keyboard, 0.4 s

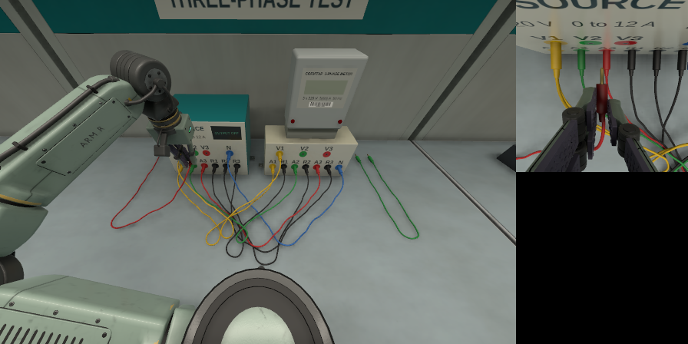R -205 341 384, 0 98 21, 100 1 -2, 11. Base. Head 0 46. Camera 487, 0 72 70, 100 0 0

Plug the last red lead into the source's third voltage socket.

> d21 f19 w16 x11
